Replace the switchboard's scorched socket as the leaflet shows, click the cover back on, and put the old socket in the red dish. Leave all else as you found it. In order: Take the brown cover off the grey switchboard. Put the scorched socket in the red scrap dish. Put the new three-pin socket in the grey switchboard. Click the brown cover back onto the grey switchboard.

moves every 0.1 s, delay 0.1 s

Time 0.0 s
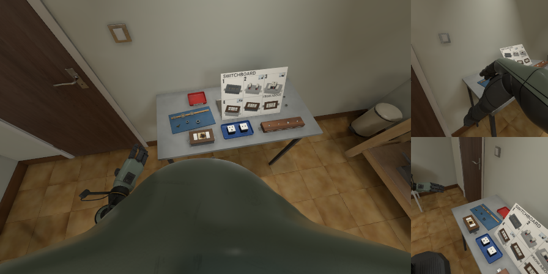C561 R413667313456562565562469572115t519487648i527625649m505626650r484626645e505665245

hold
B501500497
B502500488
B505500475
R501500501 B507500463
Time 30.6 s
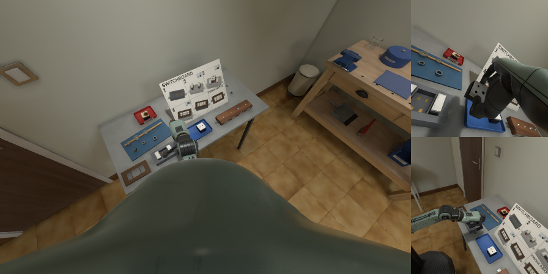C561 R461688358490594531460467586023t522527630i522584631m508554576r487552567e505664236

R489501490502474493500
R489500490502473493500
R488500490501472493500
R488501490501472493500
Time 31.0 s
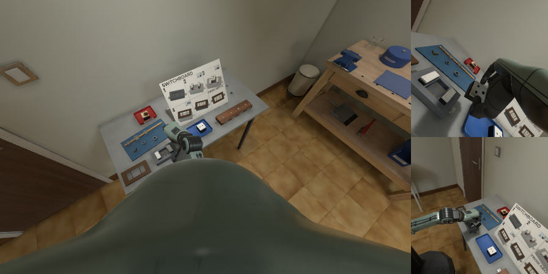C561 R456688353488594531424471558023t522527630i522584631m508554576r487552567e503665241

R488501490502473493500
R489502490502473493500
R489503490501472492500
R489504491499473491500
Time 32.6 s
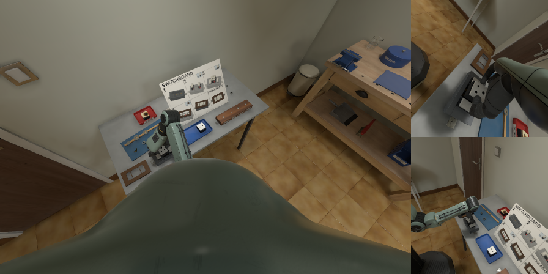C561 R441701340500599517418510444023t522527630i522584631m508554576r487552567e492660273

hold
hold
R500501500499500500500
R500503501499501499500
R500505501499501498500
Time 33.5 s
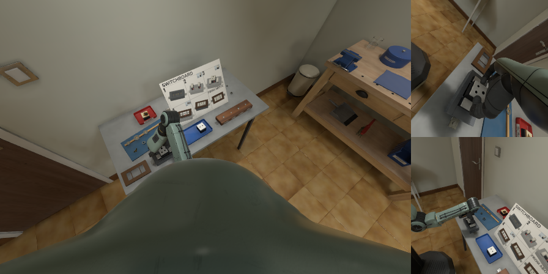C561 R441703340502599516417511445023t522527630i522584631m508554576r487552567e492660273

R499502500492500500500
R499504504488500500500
R500505505490500501500
R500505503494500500500
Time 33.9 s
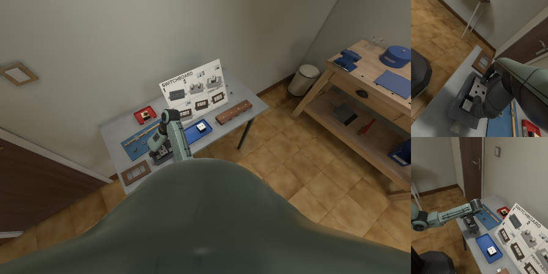C561 R440705340502600503418503444023t522527630i522584631m508554576r487552567e490658280

R500504502
R500504501499501500500
R501505501
hold
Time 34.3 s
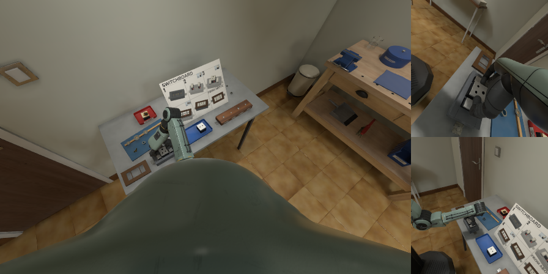C561 R441707340502600499417501444023t522527630i522584631m508554576r487552567e490657282

R500501500t501516493i503485494
hold
hold
Rt500514495i502487495
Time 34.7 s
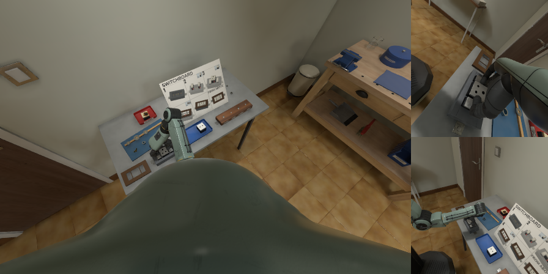C561 R441708340502600499417501444023t522527629i523585631m508554576r487552567e490657282

Rt500506498i500494498
Rt500499500i499500500
hold
Rt500498500i500501500
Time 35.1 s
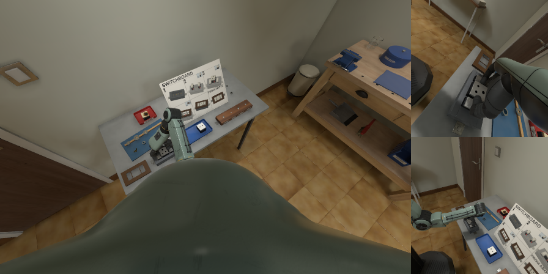C561 R441708340502600499417501444024t522527629i522585631m508554576r487552567e490657281

Rt500498500i500503499m500500501r500499501
Rt500497500i500504499m500499506r500498506
Rt500499500m500498509
Rm500498509r500499506
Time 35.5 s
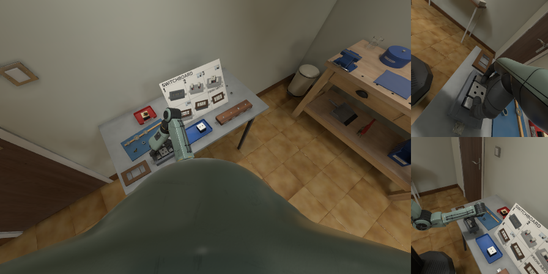C561 R441708340502600499417501444027t522524629i522588630m508553579r487550571e490657281

Rm500500507r500499506
Rm500501505r500499506
Rr500499504
hold
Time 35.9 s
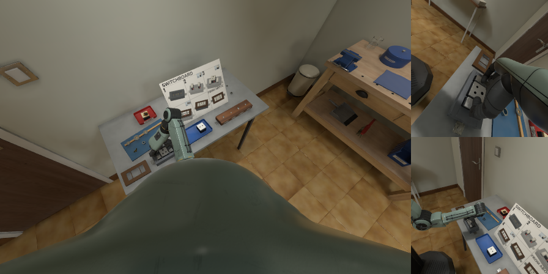C561 R441708340502600499417501444027t522524629i522589630m508552588r487549578e490657281

Rt500499500
R500496500t498495505i498504505
R500489500t497492511i498504509
R498482498502502502500t496491515i498510515
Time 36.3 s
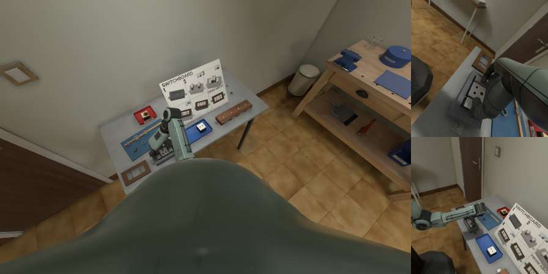C561 R441706340502600499417501444032t521521632i521591633m508552589r487548579e490657281

R495477495504506505500t499491514i499510515
R491478491507512508500t502490509i500508509
R488482487510517511500t502490504i500510503
R485486484511519513500t502490501i500511500
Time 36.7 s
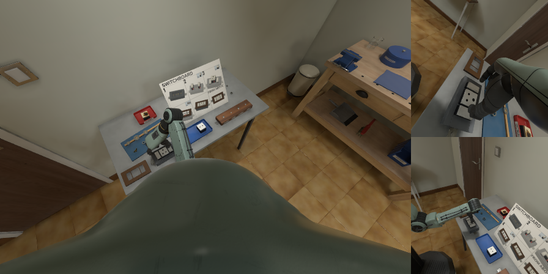C561 R437697338493599508411497455050t520509648i520603650m508552589r487548579e492660275

R484488483511520514500t502489500i500511500
R482491483506522512500t500492500
R481494484499524510500t498496500
R479497485495524509500
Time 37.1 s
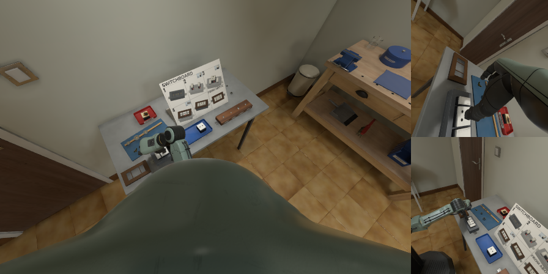C561 R428692331481596523402483490069t521496649i520615650m508552589r487548579e500665250

R478500484494525508500
R478501484494525507500
R479501484494524508500
R481502485494522508500
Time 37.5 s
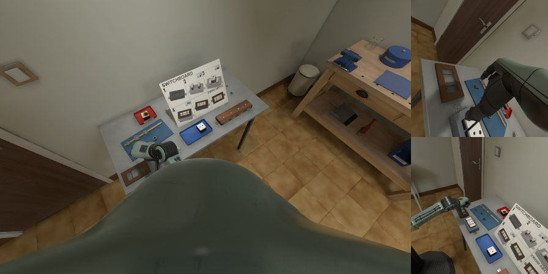C561 R419692324479596520408474528068t520497649i520615650m508553589r487548579e506665239

R484504486495520507500
R485505488495519505500
R484508489493517501500
R483511489492516496500
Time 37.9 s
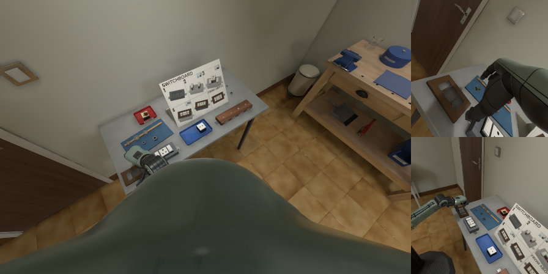C561 R412694318479596517422473556068t520497649i520615650m508552589r487548579e511664237

R482514490491516493500
R481519490489518491500
R482521491489518490500
R486520493491515492500
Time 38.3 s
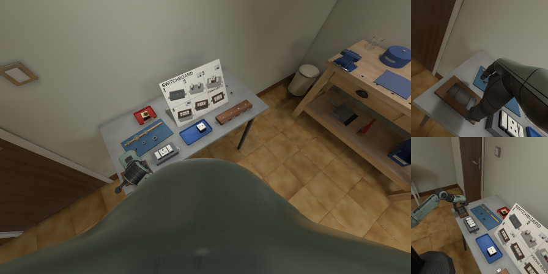C561 R406701314493599508435490575068t520497649i520615650m508552589r487548579e505665243

R491518495494510495500
R496516497497504498500
R500511499
R501505500
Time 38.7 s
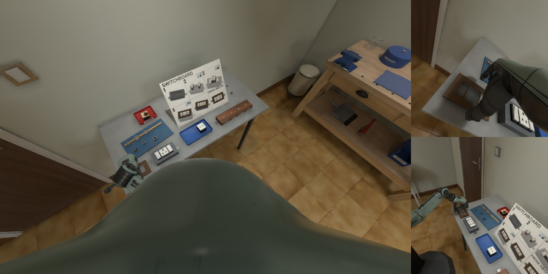C561 R403709312500600500444500583068t520497649i520615650m508552589r487548579e498665247

R500501500
hold
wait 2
R500505500
R500510499
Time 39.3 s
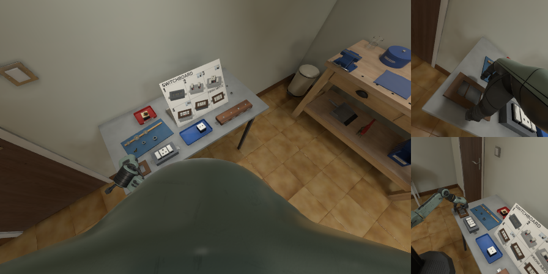C561 R403709312500600500444499583068t520497649i520615650m508552589r487548579e498665247

R500511499
R500510500
R500510500
R500509500
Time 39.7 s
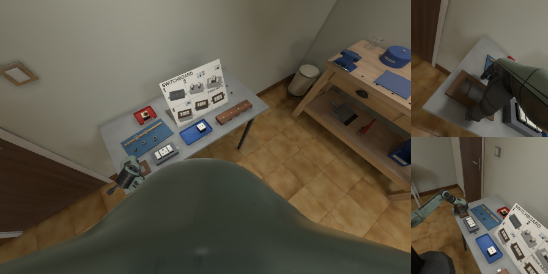C561 R403715311500600500444500583068t520497649i520615650m508552589r487548579e499665247

R500505500
hold
hold
Rt500504500i500495500
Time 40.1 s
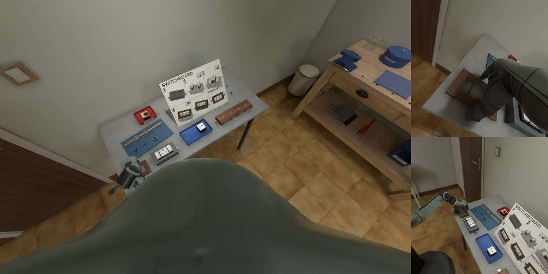C561 R402716312499600500444500583068t519496648i520614649m508552589r487548579e498665247

Rt500505500i500494500
Rt500506500i500493500
Rt500507500i500492500
Rt500507501i500492501
Rt500508501i500492501
Ri500492499
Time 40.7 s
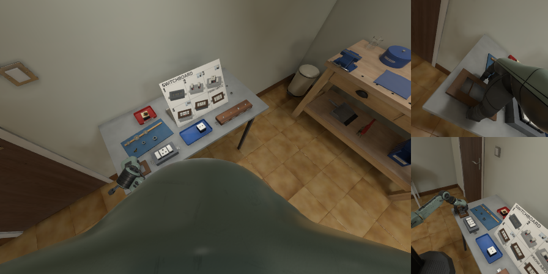C561 R402715312499600500444499583061t519500648i519608650m508552589r487548579e498665247

Rt500506500i500494500
Rt500502500i500498500
Rt501512501i501489501m500500499r500500499
R501504500500500499500t501524500i502478499m500500496r500500497
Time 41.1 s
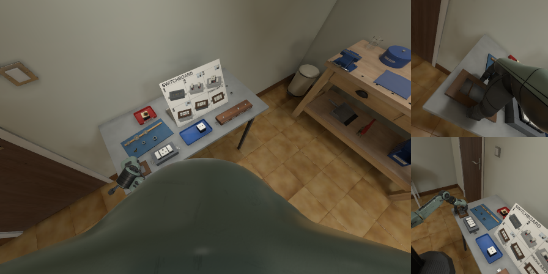C561 R402715312499600500444499583058t519502648i519603649m508552589r487548579e498665247

Rt502535498i503468496r500500496
R501501500m500500496
R501495499t502534497i504467495m500500496r500500497
R502486500501500501500m500500496r500500497
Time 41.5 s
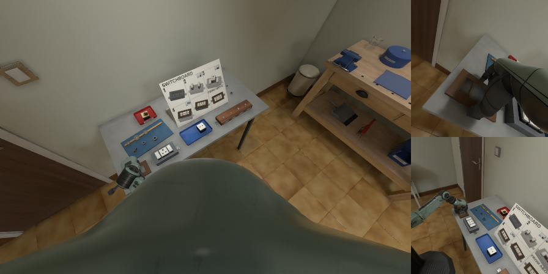C561 R403715312500600500444500583055t520504649i519602650m508553585r487548575e498665247

R503476502502500503500m500500496r500500497
R509471505504500505500m500500496r500501497
R515470508508500509500r500501497
R519472511510499513500m500500497r500501497
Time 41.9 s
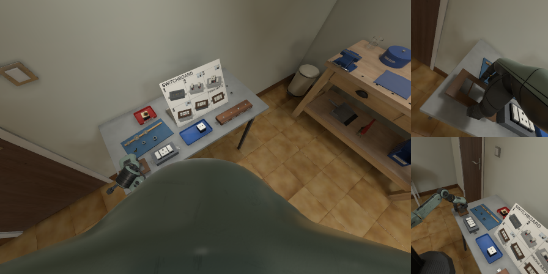C561 R405705313494600505444492583054t520504649i520603650m508553579r487549571e504665244

R522476513511499514500
R527480518510500510500m500501498r500501498
R532486526507501504500
R535492532504501499500
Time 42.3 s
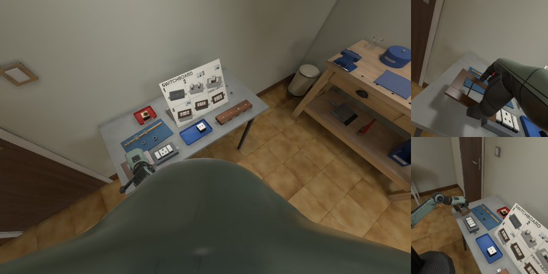C561 R413695320478596518446472580055t520504649i520602650m508553577r487550569e513664237

R537498534503501497500m500501499r499501499
R535503530500500495500
R529507523495500492500
R523509518490501490500
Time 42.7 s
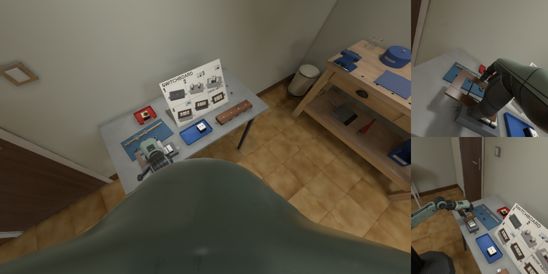C561 R429694333481596521446471579055t520504649i520602650m508554576r486551568e512664233

R519511515488501489500
R515512511489500490500
R511510507491500492500
R507509504494500495500
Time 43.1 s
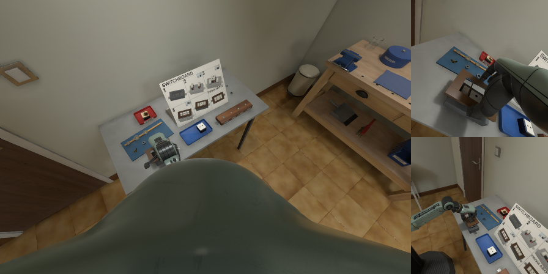C561 R439699339496600504443494582055t520504649i520602650m508554576r486551567e503665243

R504509502
R502508500499500499500
hold
hold
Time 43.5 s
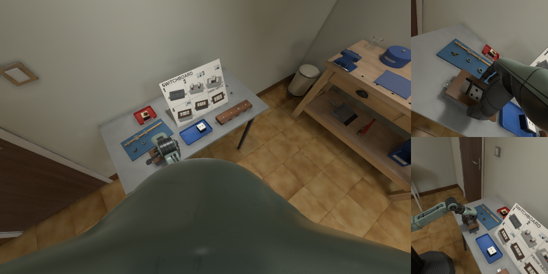C561 R441703340500600500443500582055t520504649i520602650m508554576r486551567e502665245

hold
R499503502
R498506503501501499500
R499507502
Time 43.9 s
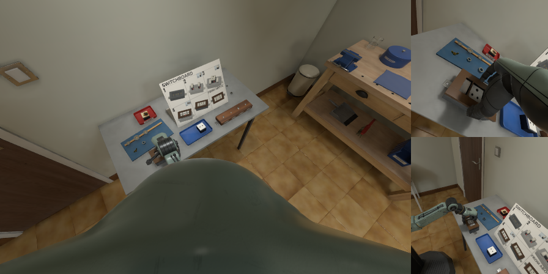C561 R440704341500600501444500583055t520504649i520602650m508554576r486551567e502665245

R500507500500500500500
R501506500
R500504500
R500503500
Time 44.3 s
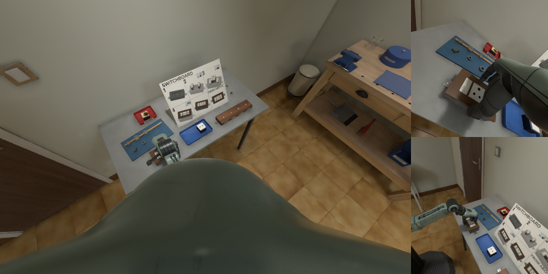C561 R440707341500600500444500583055t520504649i521602650m508554576r486551567e502665245

hold
hold
R500505500t503548493i504455490
R500509500t504551491i505452488
R501512500t503552491i505452488
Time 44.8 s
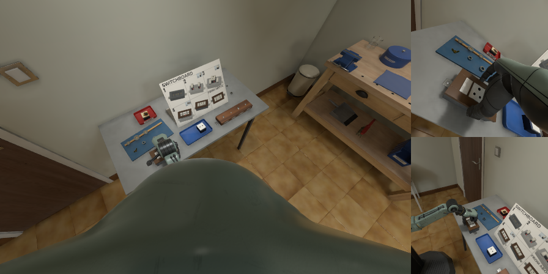C561 R440707341500600501444499583055t520504649i520601650m508554576r486551567e502665245

R501515500
R501515500i506451488
hold
hold
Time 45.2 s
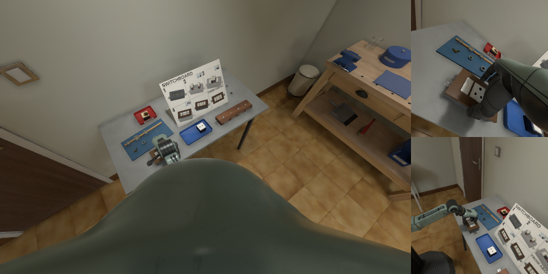C561 R440708342500600501443499582056t520503648i519601649m508554576r486551567e502665246

R501513500
hold
R501509500
R501505500
R500502500
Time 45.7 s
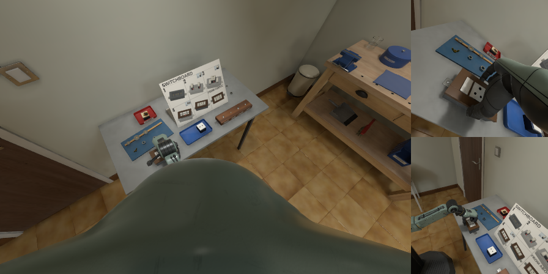C561 R440708342500600501444499583055t520504649i521601649m508554576r486551567e502665245

R500499500
R501498500
hold
hold
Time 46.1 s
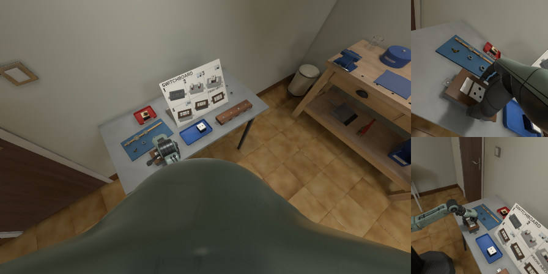C561 R440707341500600501444500583055t521504649i521601650m508554576r486551567e503665244

R500499500t502540496i503462494
R500500500t500514500i500487499
Rt500499500i500500501
Ri500501500
hold
Rt500501500i501500500
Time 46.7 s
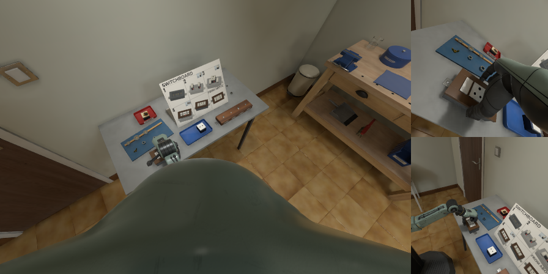C561 R440707341500600501444500583059t521501648i521604650m508554576r486551567e503665244

Rt500498500i501502500
R500499500t500496500i500506500m500499504r500499503
R500494500t499494500i499511500m500498508r500499506
R499487499t499496500i498509500m500498509r501499506
R492478495502500502500t499499500m500499508r501499507
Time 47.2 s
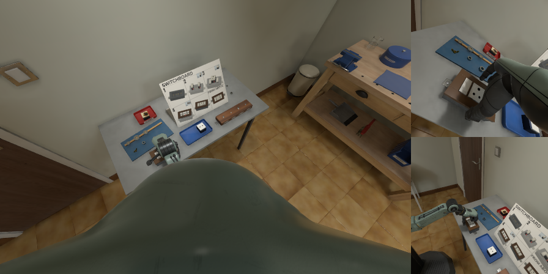C561 R440705341500600501444500583069t520495648i521614650m508552583r486550573e502665245

R484471489504500504500t500502500m500500506r500499506
R477468482505500506500t500502500r500499505
R470467478506500508500r500499503
R467468477507500509500m500500501
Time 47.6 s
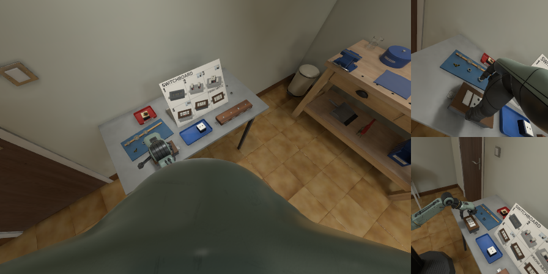C561 R430691334492599509444488582068t520497648i520615650m508552589r487549579e505665242

R468469477507499509500
R470471480507499509500
R474475482506500508500
R481482486504500505500
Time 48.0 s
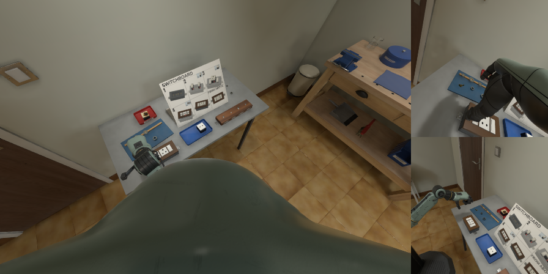C561 R416678325480596519447473580068t520497648i520615650m508552589r487548580e508665240

R488489492502499503500
R494495497
R499499499500500501500
R501500500
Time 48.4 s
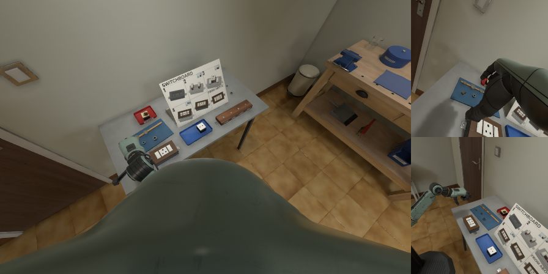C561 R413675323477595521447470579068t520497648i520615650m508552589r487548580e508665241

hold
hold
hold
hold
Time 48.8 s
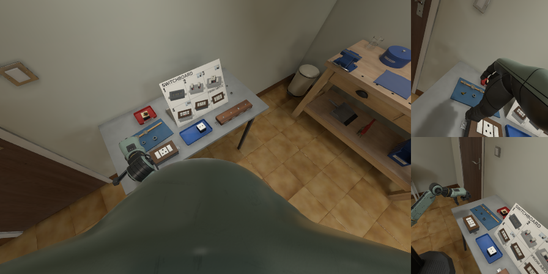C561 R413675323477595521447469579068t520497648i520615650m508552589r487548580e508665241

hold
hold
hold
hold
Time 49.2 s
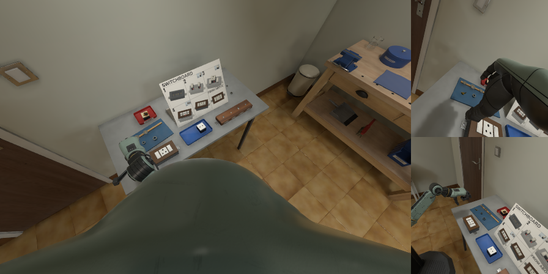C561 R413675323477595521447469579068t520497648i520615650m508552589r487548580e508665241

done
